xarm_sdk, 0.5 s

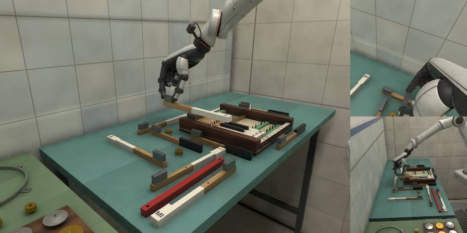R 724 -189 141, 10 33 -94, 94 -34 -2, 20, tips 21 37 176, 21 94 178, 10 63 93, -14 59 83, -31 58 75. Base. Camera 341 605 350, 39 -86 -31, -91 -41 -1
arm.set_servo_cartesian([723.8, -189.0, 141.3, -179.0, -20.0, 69.6])
arm.set_gripper_position(126)
arm.move_thumb(21.0, 37.0, 176.5)
arm.move_index(21.2, 94.3, 178.1)
arm.move_middle(9.6, 62.6, 92.5)
arm.move_ring(-14.5, 59.1, 83.3)
arm.move_little(-30.9, 58.5, 75.2)
base.move(0.0, 0.0, 0.0)

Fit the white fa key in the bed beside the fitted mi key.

arm.set_servo_cartesian([633.5, -278.2, 127.0, -177.2, -20.0, 69.4])
arm.set_gripper_position(29)
arm.move_thumb(21.2, 42.5, 175.5)
arm.move_index(22.0, 90.0, 177.2)
arm.move_middle(9.5, 62.6, 92.5)
arm.move_ring(-14.3, 58.8, 83.5)
arm.move_little(-30.3, 58.2, 75.4)
